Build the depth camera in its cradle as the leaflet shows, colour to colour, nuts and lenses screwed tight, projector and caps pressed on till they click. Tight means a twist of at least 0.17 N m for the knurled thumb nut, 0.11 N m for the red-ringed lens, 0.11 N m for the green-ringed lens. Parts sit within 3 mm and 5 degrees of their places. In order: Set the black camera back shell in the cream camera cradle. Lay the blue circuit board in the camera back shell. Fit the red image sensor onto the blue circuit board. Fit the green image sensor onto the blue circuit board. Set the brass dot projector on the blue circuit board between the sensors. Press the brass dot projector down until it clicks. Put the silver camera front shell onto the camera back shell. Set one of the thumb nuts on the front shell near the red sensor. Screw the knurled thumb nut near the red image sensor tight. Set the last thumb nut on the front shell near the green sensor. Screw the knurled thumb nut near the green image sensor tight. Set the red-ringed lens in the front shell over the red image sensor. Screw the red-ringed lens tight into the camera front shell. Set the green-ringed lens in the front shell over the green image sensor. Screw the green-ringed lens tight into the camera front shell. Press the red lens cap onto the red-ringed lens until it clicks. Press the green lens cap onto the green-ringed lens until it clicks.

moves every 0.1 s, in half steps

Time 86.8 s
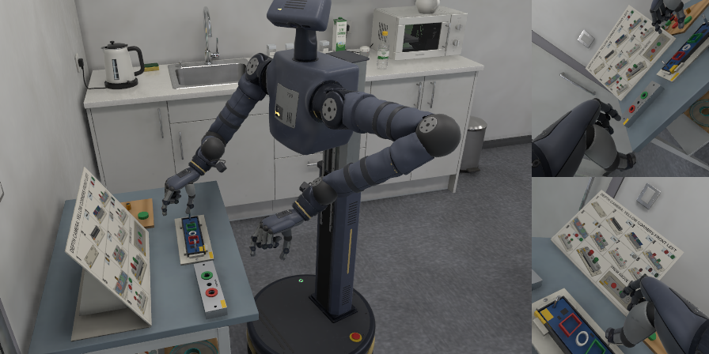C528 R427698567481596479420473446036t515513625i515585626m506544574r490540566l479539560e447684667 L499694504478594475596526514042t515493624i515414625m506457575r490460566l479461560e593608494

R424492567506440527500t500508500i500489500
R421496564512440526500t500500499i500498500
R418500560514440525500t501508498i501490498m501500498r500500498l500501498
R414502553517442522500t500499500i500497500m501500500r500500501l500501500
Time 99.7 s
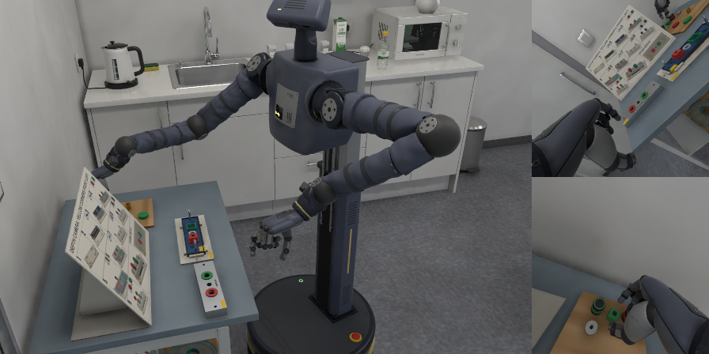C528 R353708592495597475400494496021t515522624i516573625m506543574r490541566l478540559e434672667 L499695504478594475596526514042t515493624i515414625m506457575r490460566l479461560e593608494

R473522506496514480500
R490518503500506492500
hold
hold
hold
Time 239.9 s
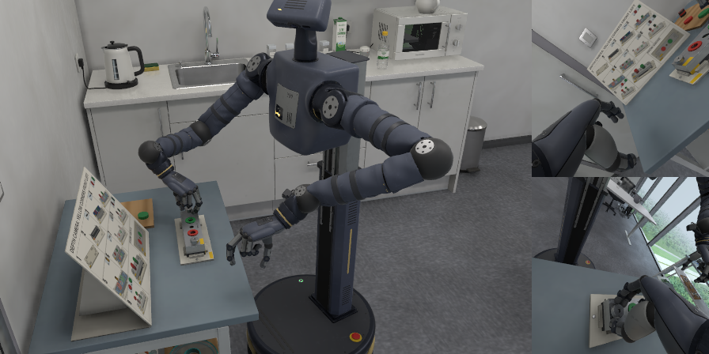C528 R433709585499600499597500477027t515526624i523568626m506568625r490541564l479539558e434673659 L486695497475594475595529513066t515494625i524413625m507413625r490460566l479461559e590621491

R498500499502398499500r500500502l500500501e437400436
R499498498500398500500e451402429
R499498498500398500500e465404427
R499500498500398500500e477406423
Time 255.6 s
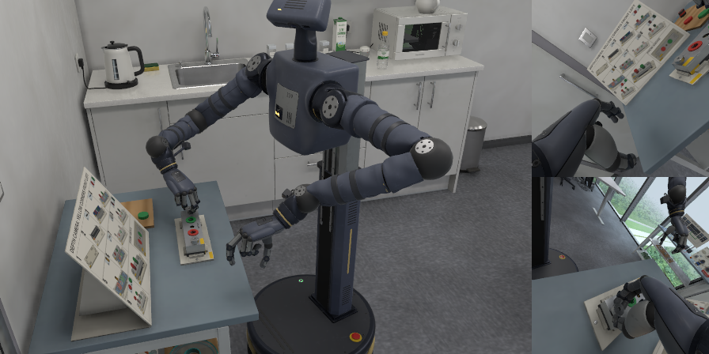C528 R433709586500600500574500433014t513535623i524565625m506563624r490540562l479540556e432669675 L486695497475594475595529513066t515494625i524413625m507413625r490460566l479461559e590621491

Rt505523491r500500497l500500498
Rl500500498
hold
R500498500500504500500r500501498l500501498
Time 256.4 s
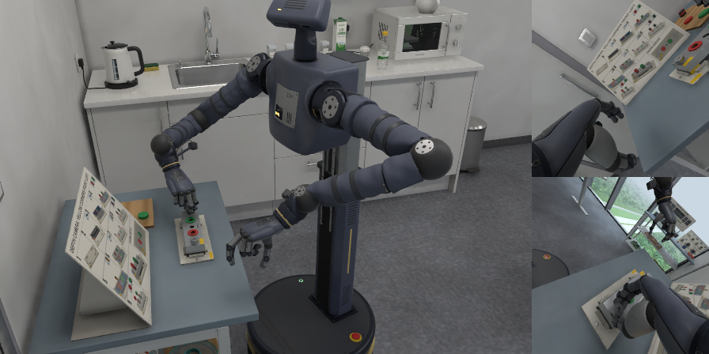C528 R433709586500600500558500418014t514534624i524564625m507563624r490542557l478541552e434670679 L485695497475594475595529513066t515494625i524413625m507413625r490460566l479461559e590621491

R502498501498518501500
Rt505524490r499502499
hold
hold
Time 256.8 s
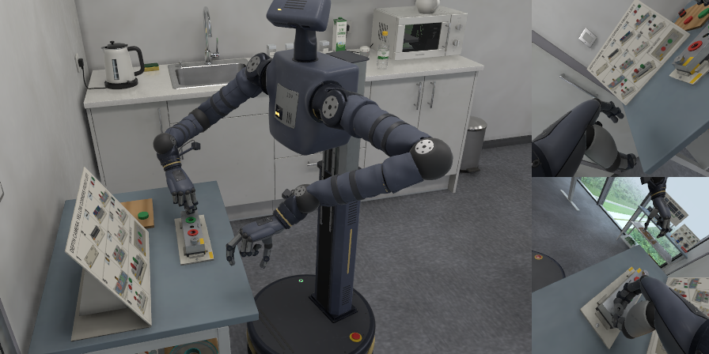C528 R433709586500600500554500416014t514534623i524564625m507563625r490543556l478541551e435670681 L485695496475594475595529513066t515494625i524413625m507413625r490460566l479461559e590621491

R502498499500504500500
R502498499500510500500
R502500499500526500500
R502500499500542500500
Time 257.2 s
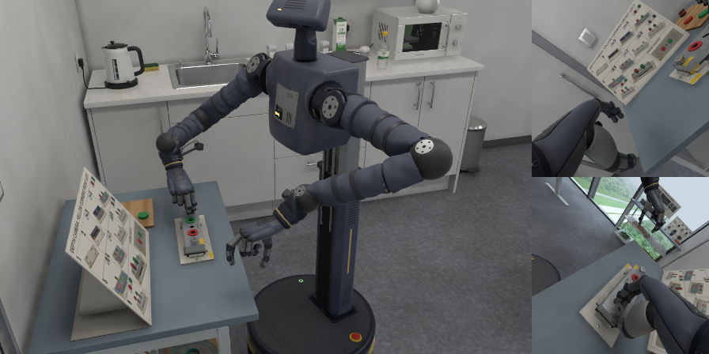C528 R433709586500600500546500411014t514534624i524564625m507563624r490543556l478541551e435670682 L485695497475594475595529513066t515494625i524413625m507413625r490460566l479461559e590621491

R504498501500536500500
R502498501500518500500
hold
hold
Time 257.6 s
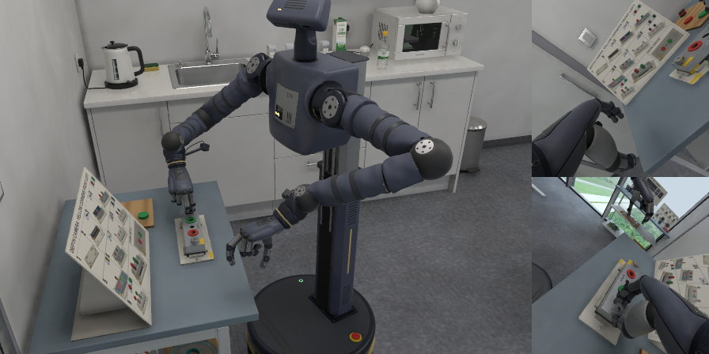C528 R433709586500600500531500405014t514534623i524565625m507563625r490543556l478541551e437671685 L485695496475594475595529513066t515494625i524413625m507413625r490460566l479461559e590621491

hold
R502498499500498500500t505521492i498489497m499491496
Rt502510497i499495498m499496498
R502500499500496500500t500499500i500501500m500501500
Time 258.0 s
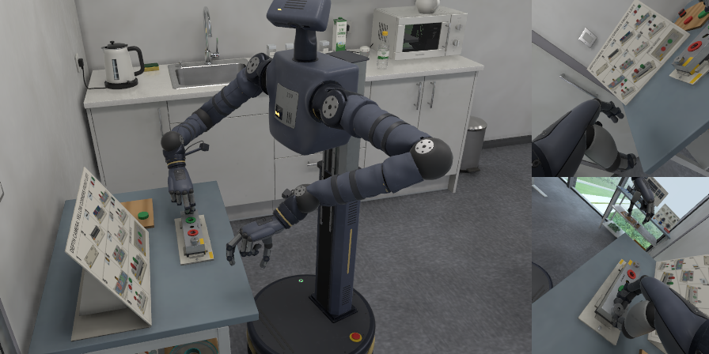C528 R433709586500600500531500405015t514534624i523565625m506563625r490543556l478541551e437671685 L486695497475594475595529513066t515494625i524413625m507413625r490460566l479461559e590621491

R502500499500492500500t500498500i500502500m501502500
R500498500500474500500t500498500i500503500m501503500
R500500500500452500500t500497500i500503500m500503500
R498500501500426500500i500502500m500503500
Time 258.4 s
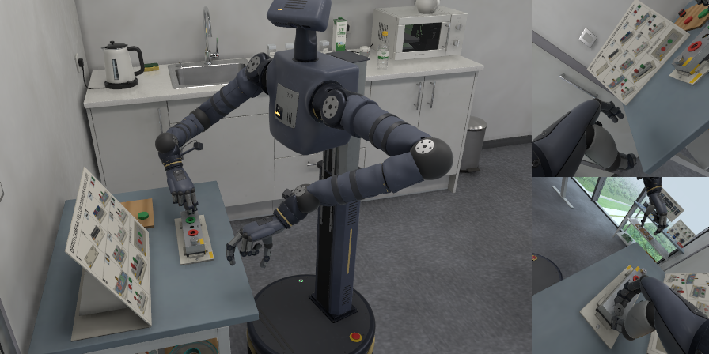C528 R434709586500600500549500413021t514531624i523568625m507566625r490543556l478541551e435670682 L486695497475594475595529513066t515494625i524413625m507413625r490460566l479461559e590621491

R498500501500406500500i500499500
R498500499500398500500t500499500
R497500497500398500500t501497500i500499500r500499502l500499504
R498498499502414499500r500498506l500499503
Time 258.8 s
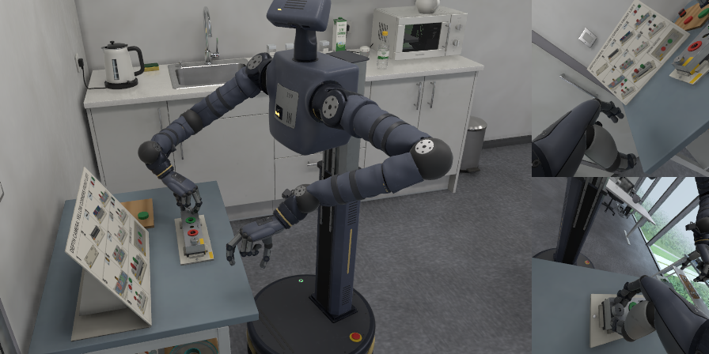C528 R433709585500600499597500475025t514528624i523567625m507568625r490543557l478541553e429666665 L486695497475594475595529513066t515494625i524413625m507413625r490460566l479461559e590621491

R499498498502438499500r500498504l501498506
R500500500500466500500r500497504l501499504
Rt500499500r500498504l501499504
R499500502501498502500
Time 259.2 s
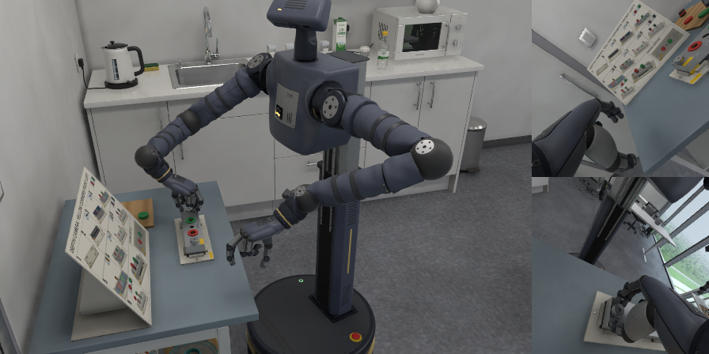C528 R433709585500600500600500497027t515526624i523567625m507568625r490539563l479539558e427663658 L486695497475594475595529513066t515494625i524413625m507413625r490460566l479461559e590621491

Ri500501500
Rt500503500i500497500m500497500r500501503l500500501
R499500498500502500500i500496500m500496500r500501502
R500500500500504500500
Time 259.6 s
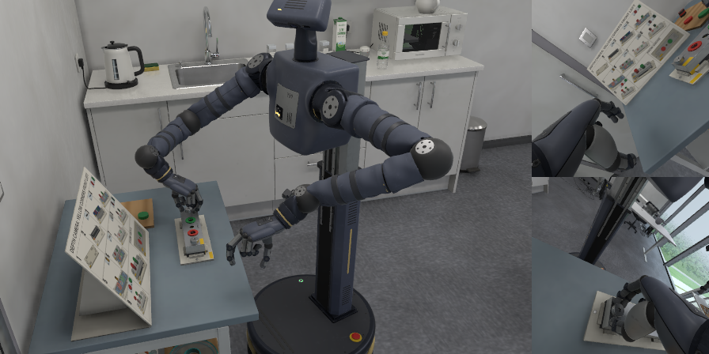C528 R433709585500600500600500496022t515528624i524565625m507566625r490540566l478539560e427663657 L486695497475594475595529513066t515494625i524413625m507413625r490460566l479461559e590621491

R500500500500504500500t500503500i500496500m500501500
R498500501500504500500i500496500
R498500501500508500500t500503500i500501500
R501500502500516500500t500503501i500501500
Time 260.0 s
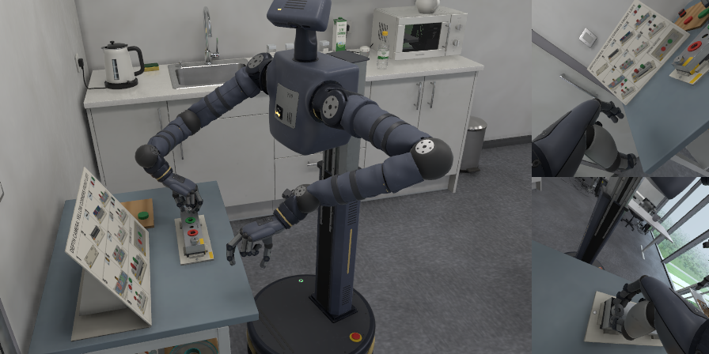C528 R433709585500600500600500491020t515531624i524564626m507567625r490540566l478539560e428663658 L486695497475594475595529513066t515494625i524413625m507413625r490460566l479461559e590621491

R501500502500536500500
R501500502500554500500t500504500e514520546
R501500502500558500500t501505498i500497499m500498499
R502500501500556500500t501510496i499493498m499495498r500500497l501500497
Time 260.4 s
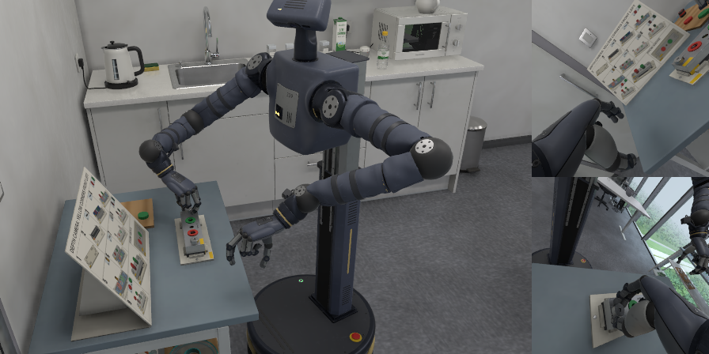C528 R433709586500600500589500455018t514533624i524564625m507567625r490540566l478539560e430667667 L486695497475594475595529513066t515494625i524413625m507413625r490460566l479461559e590621491

R502500501500552500500t502511496m499494498
R502500499498544501500t502512496i499493498r500500497
R502498499498526501500t503514496i498492498m500494499r500500497l501501497
Rt503517494i498491497m500494498
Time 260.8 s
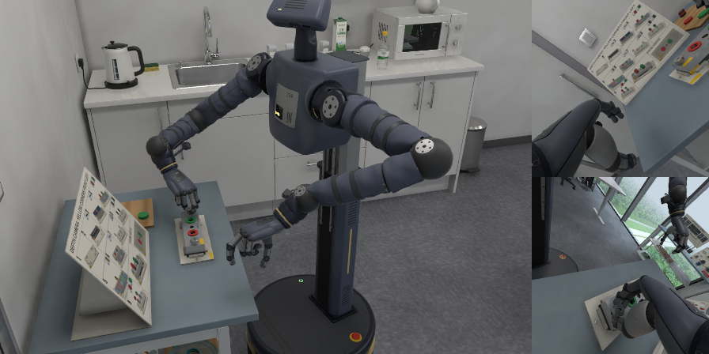C528 R433709586500600500574500433015t514534624i524563625m506565625r490540562l479540556e432668675 L486695497475594475595529513066t515494625i524413625m507413625r490460566l479461559e590621491

R500500500500502500500r500500497
Rt503517494i498490497m500493498r500501497l500500498
Rl500500498
R500498500500506500500r500501497l500500498
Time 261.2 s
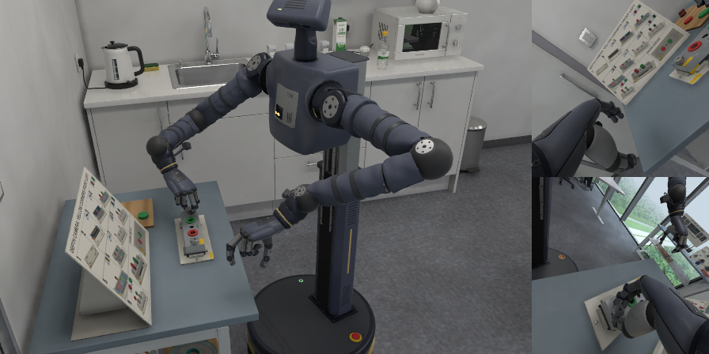C528 R433709586500600500574500433015t515534624i524563625m506565625r490541558l479540553e432668675 L486695497475594475595529513066t515494625i524413625m507413625r490460566l479461559e590621491

R500498500500514500500
R502500499500530500500r500501498l500501498
R502500499500544500500
R502498499500532500500
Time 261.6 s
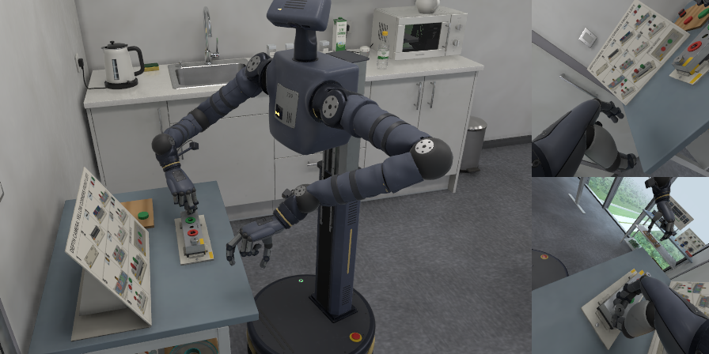C528 R433709586500600500559500419015t515534624i524563625m506564625r490542556l478541551e434669679 L486695497475594475595529513066t515494625i524413625m507413625r490460566l479461559e590621491

Rt502517494r499502499l500501500
hold
hold
R500500500500506500500t502519493i498490497m500493497
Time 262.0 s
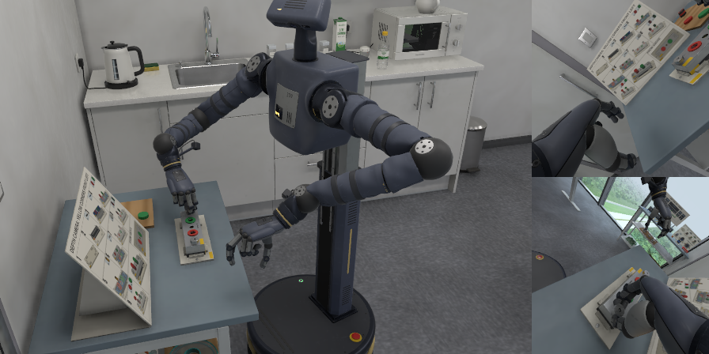C528 R433709586500600500554500416015t515534624i524563625m506564625r490543556l478542551e434670680 L485695497475594475595529513066t515494625i524413625m507413625r490460566l479461559e590621491

R500500500500516500500t503521492i498488496m500492496
R502498499500532500500t502517494i499490497m500494497
R502498499500542500500
R502498499498532501500m500494498
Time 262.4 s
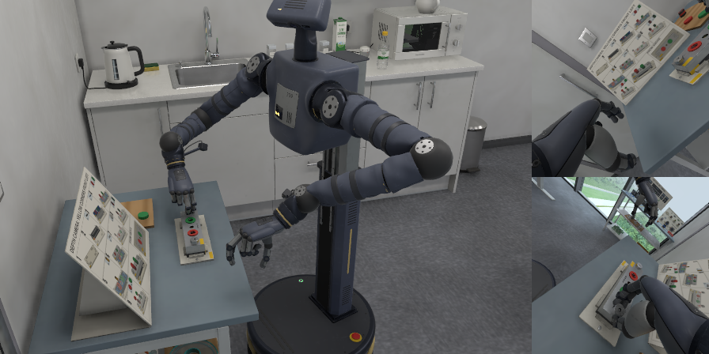C528 R434709586500600500533500406014t514534624i524562625m506564624r490543556l478542551e436671684 L486695497475594475595529513066t515494625i524413625m507413625r490460566l479461559e590621491

Rt503520493i498490497m500493498
Rt503517494i498491497m500494498
hold
Rt503514496i498493498m500495498
R500500500500498500500t501505499i499498500m500498500
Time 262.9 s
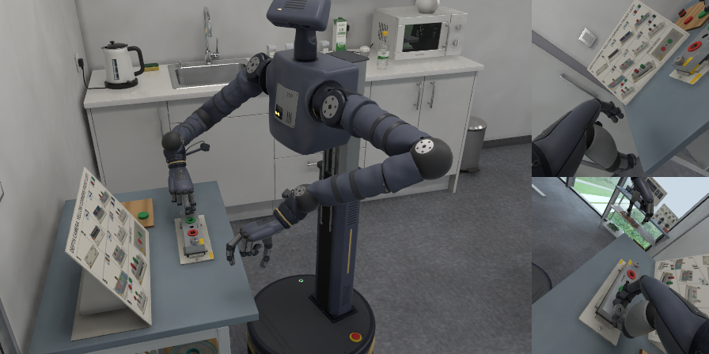C528 R434709586500600499531499405015t514533624i524562625m506565625r490543556l478542551e437671685 L486695497475594475595529513066t515494625i524413625m507413625r490460566l479461559e590621491

Rt500499500i500501500m500501500
R500500500502496499500t500498500i500502500m500502500
R500500500502492499500t500497500i500503500m500504500
R500500500500474500500t500497500i500503500m500504500
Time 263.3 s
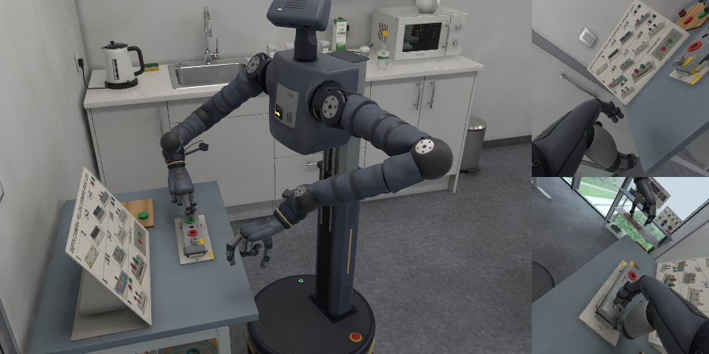C528 R434709586500600500536500407021t514530624i524565626m506568625r490543556l478542551e436671684 L486695497475594475595529513066t515494625i524413625m507413625r490460566l479461559e590621491

R498500501500452500500i500503500
R496500501500426500500t501497500m500499500r500498504l501498502
R498500499500406500500t501497500r500499503l500499503
R498500499500398500500r500498507l501498506
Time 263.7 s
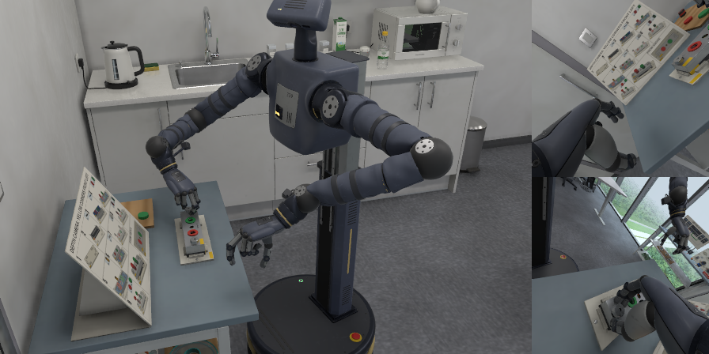C528 R433709586500600500581500442026t514527624i524568626m506568625r490542559l478541553e432668675 L486695497475594475595529513066t515494625i524413625m507413625r490460566l479461559e590621491

R499500498500398500500r500500504l500500504
R499498498500414500500r500500504l500500502
R499498498502436499500r500500502l500500502
R500500500502466499500i499500500r500500502
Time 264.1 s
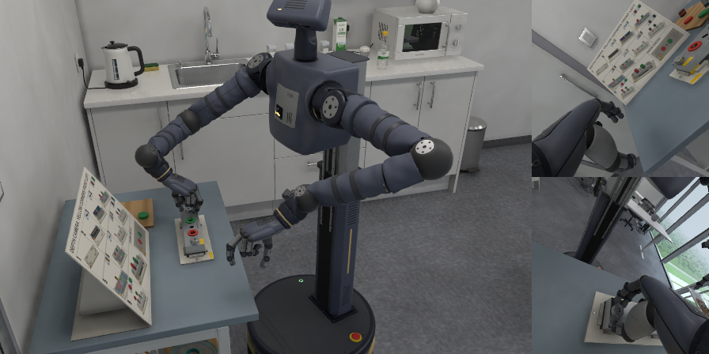C528 R433709585501600500600499495026t515526624i524568626m506568625r490541564l478540557e427663659 L486695496475594475595529513066t515494625i524413625m507413625r490460566l479461559e590621491

Rr500500502
Rl501500501
R498500501501500502500r500499501
R500500500
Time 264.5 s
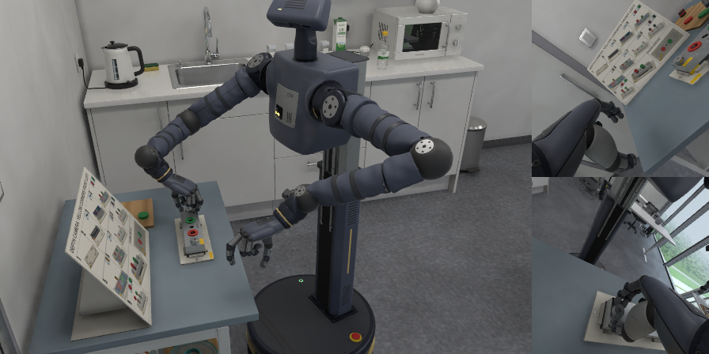C528 R433709585500600500600500497026t515526624i523568626m506568625r490541565l479540559e427663657 L486695497475594475595529513066t515494625i524413625m507413625r490460566l479461559e590621491

Rt500504500i500495500m501497500r500499501l500499501
R500500500500502500500m501496500
Rt500504500i500494500m500496500
R501500502500504500500t500504500i500494500m500498500
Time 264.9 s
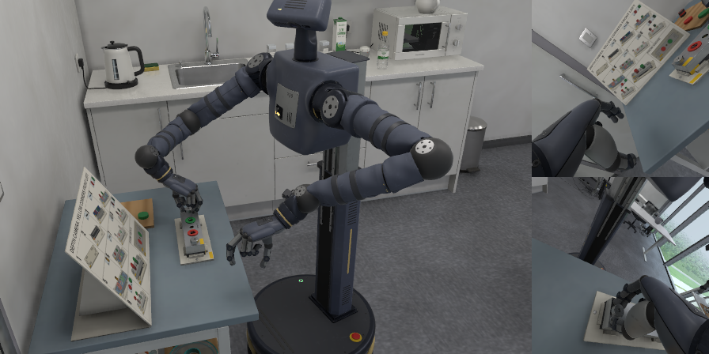C528 R433709585500600500600500496019t515530624i524563626m506565625r490540566l478539560e427663657 L486695497475594475595529513066t515494625i524413625m507413625r490460566l479461559e590621491

R499500502500506500500t500504500i500499500m500501500
R498500501500508500500t501504499i500497499m500498499
R498500501500516500500t502514495i499492497m499492497r500500497l501501498
R501500502500536500500t503522491i498486495m499487495
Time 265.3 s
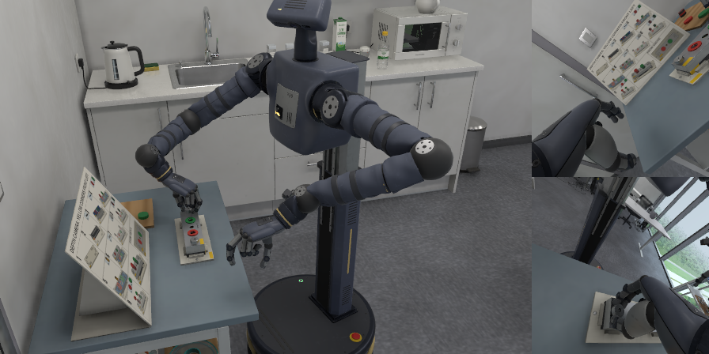C528 R433709585500600500599500488016t515532624i524563626m506565625r490540566l478539559e428663659 L486695496475594475595529513066t515494625i524413625m507413625r490460566l479461559e590621491

R501500502500554500500t503524490i497485494m499486494r500500497l501501497
R501500502498558501500r500500497l501500497
R501500502498556501500t503523491r500500497e515518550
R500498500500552500500i498486495r500500497l500500498
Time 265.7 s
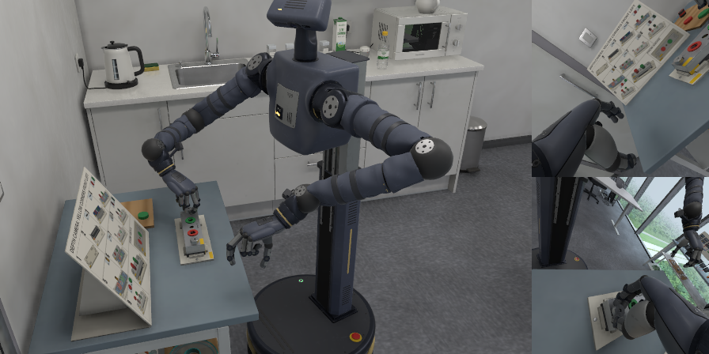C528 R433709586500600500584500446014t514533624i523561625m506564625r490540561l479540555e430667670 L486695497475594475595529513066t515494625i524413625m507413625r490460566l479461559e590621491

R500498500500544500500r500500497l500500498
R500500500500526500500
R500500500500510500500r500501497l500501498
hold
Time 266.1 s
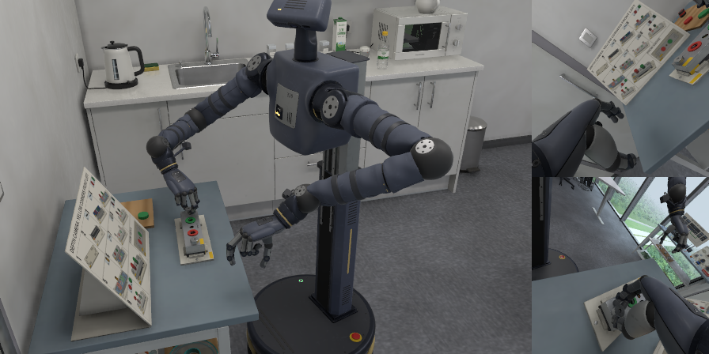C528 R433709586500600500574500433014t514533624i524561625m506564625r490540558l478540553e431668675 L486695497475594475595529513066t515494625i524413625m507413625r490460566l479461559e590621491

hold
R498498501498506501500r500501499l500501498
R498498501498514501500
R500500500500530500500
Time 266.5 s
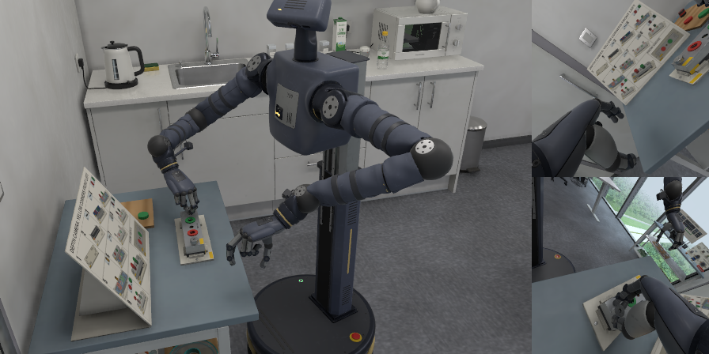C528 R433709586500600500571500429014t514533624i524561625m506564625r490541557l478541551e432668676 L486695497475594475595529513066t515494625i524413625m507413625r490460566l479461559e590621491

R500500500500544500500r500501499
R500498500500532500500
R500498500500512500500
hold
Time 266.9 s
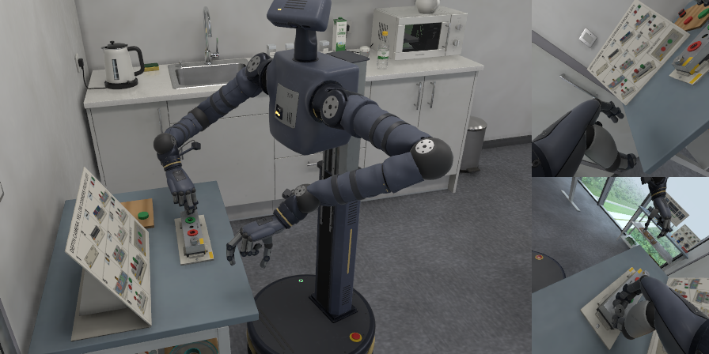C528 R434709586500600500554500416014t514533624i524560625m506564625r490542556l478542551e434669681 L486695497475594475595529513066t515494625i524413625m507413625r490460566l479461559e590621491

hold
R500500500500506500500
R500500500500514500500
R500500500500532500500
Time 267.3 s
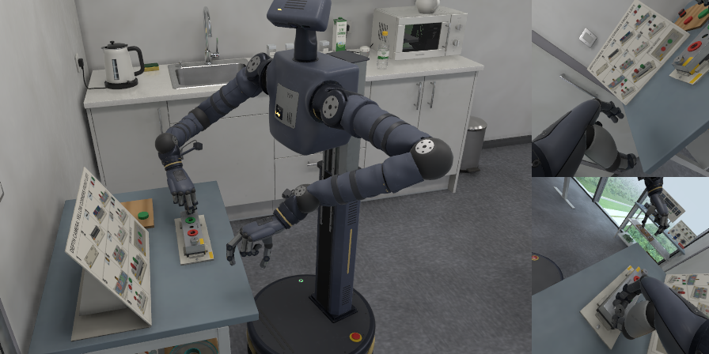C528 R434709586500600500548500412014t514533624i524560625m506564625r490542556l478542551e434669682 L486695497475594475595529513066t515494625i524413625m507413625r490460566l479461559e590621491

R500498500500544500500
R500498500498532501500
hold
Rt506524491m500486495r499501500
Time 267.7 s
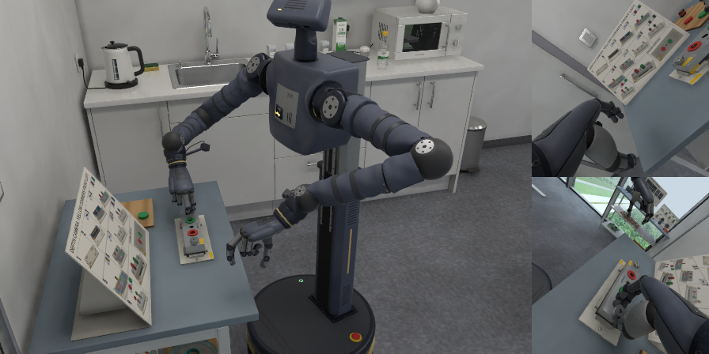C528 R434709586500600499531499405014t513533624i524560625m506564625r490542556l478542551e436670685 L486695497475594475595529513066t515494625i524413625m507413625r490460566l479461559e590621491

hold
Rt505518494i498491497m500489496
Rt501506498i499497499m499496498r501500500
R499500502502498499500t499499500i500501500m499501500r501499500
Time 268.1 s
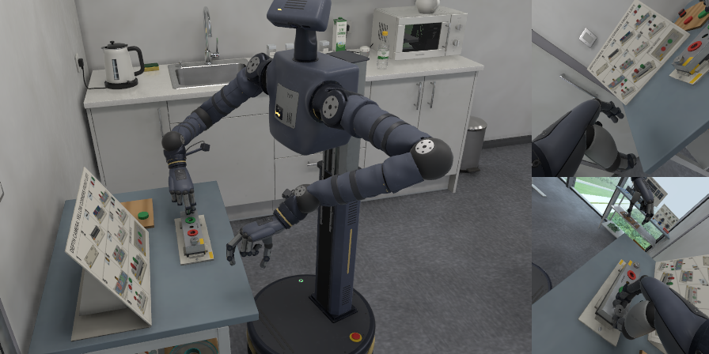C528 R434709586500600499531500405016t513532624i524561625m506564625r490543556l478542551e436670685 L486695497475594475595529513066t515494625i524413625m507413625r490460566l479461559e590621491

R499500502502496499500t499498500i500502500m499502500
R498500501500492500500t500497500i500503500m500503500
R500500500500474500500t500496500i500503500m500504500
R500500500500452500500
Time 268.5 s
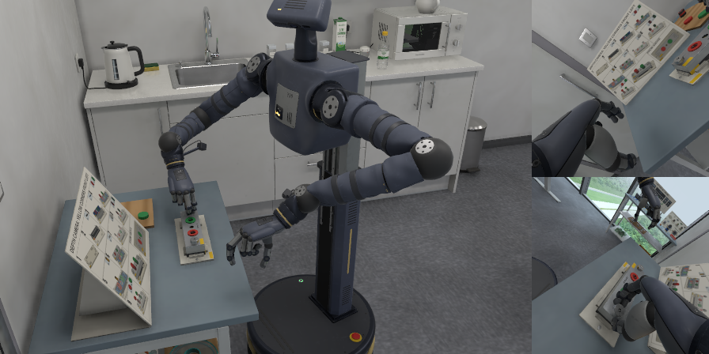C528 R434709586500600500544500410023t513528624i524565625m506569625r491542556l478542551e435670684 L486695497475594475595529513066t515494625i524413625m507413625r490460566l479461559e590621491

R498500499500426500500i500502500m500500499
R498500499500406500500t501498500i500502500m500498500r500498503l500499501
R498500499500398500500r500499506l501498505
R499500498500398500500t501499500l500499504
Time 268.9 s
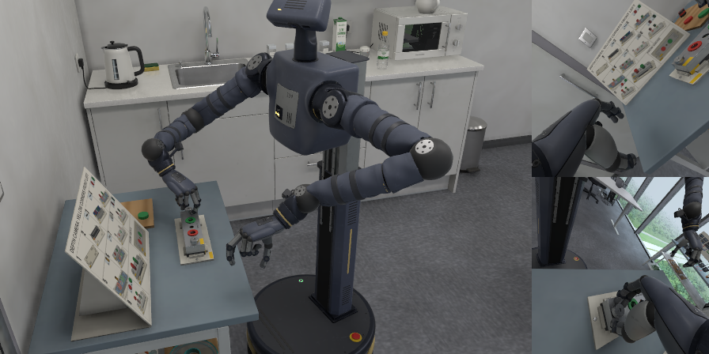C528 R433709586500600499591500458026t514526624i524567625m506567625r491541560l478540554e430666670 L486695497475594475595529513066t515494625i524413625m507413625r490460566l479461559e590621491

R499498498502414499500i500501500m501500500r499500503l501499506
R499498498502436499500t501499501m500501500r499500502
R500500500500466500500r500500502l501499504
Rr500500502l500500502
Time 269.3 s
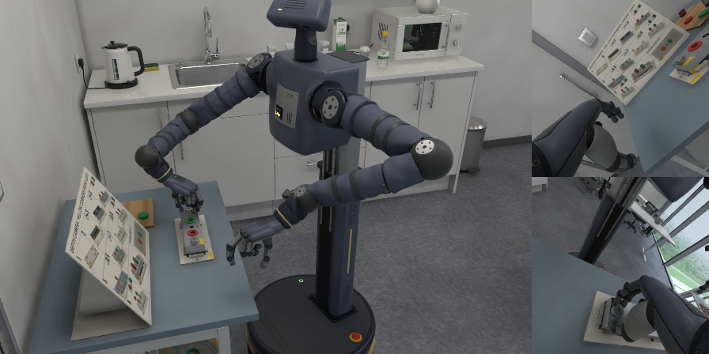C528 R433709585500600499600500496028t515525625i524568625m506568625r490541564l479539559e427663658 L486695496475594475595529513066t515494625i524413625m507413625r490460566l479461559e590621491

Rr500500502
Rr500500502
Rt500506500i499495500m500495500
Rt500507500
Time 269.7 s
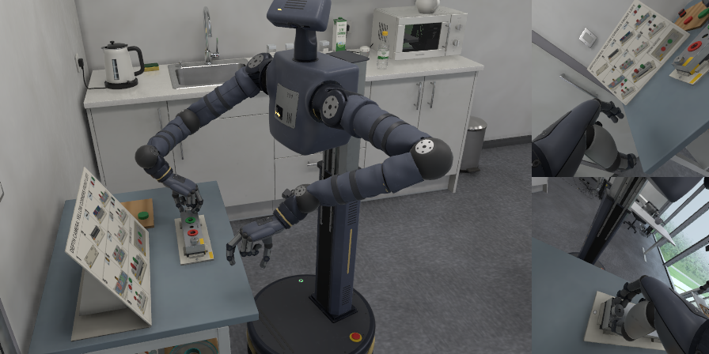C528 R433709585500600500600500496023t515528625i524565626m506566626r490541566l479539559e427663658 L486695497475594475595529513066t515494625i524413625m507413625r490460566l479461559e590621491

R500500500500502500500i500494500m500495500
R498500501500504500500t500506500i500499500m500494500
R498500501500506500500t500502499i500498499m500499499
R500500500500508500500t501511496i499494498m500495497r500500499l500500499
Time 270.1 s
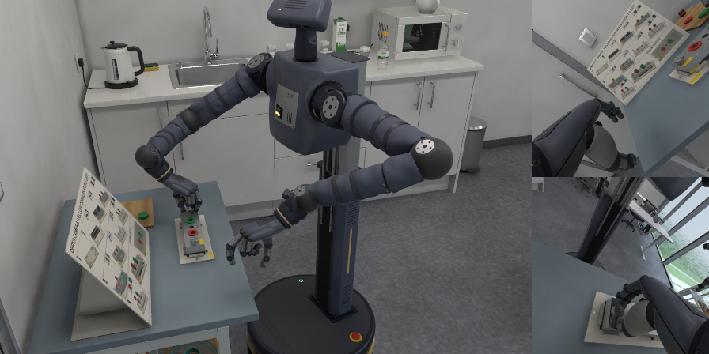C528 R433709585500600500600500493018t514531625i524564626m506564626r490541566l479539559e427663658 L486695497475594475595529513066t515494625i524413625m507413625r490460566l479461559e590621491

R500500500500516500500t502519493i498489496m500491495r500500497l500500497
R501500502500536500500t503520493l501500497
R501498502500554500500r500500497
R501498502500558500500t505520493i498490497m499490496r500500497l501501498
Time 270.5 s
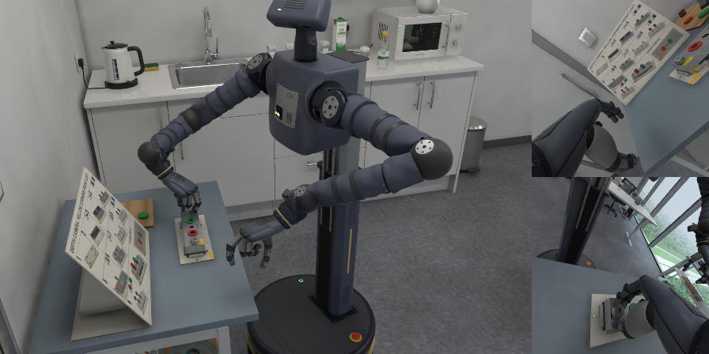C528 R433709585500600500593500464015t512533624i524562625m506564625r490541562l479539556e428664665 L486695497475594475595529513066t515494625i524413625m507413625r490460566l479461559e590621491

R501498502500556500500l500500498e514516548
R501498502500552500500t507523492i498489497m499488495r500500497l500500498
R500498500500544500500t508525490i498488496m500487494l500500498
R500498500498528501500t508526490m500486494r500501497l500501498
